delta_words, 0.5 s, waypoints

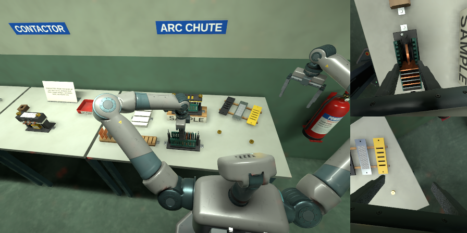R 613 646 696, 0 100 0, 73 0 -68, 128. L -2 816 613, 0 100 0, 14 0 99, 50. Base. Camera 923, -4 73 68, 100 6 0

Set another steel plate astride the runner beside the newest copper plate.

R left 1 tipaway 0 L left 2 up 14 tipaway 0 open 15 B500500500
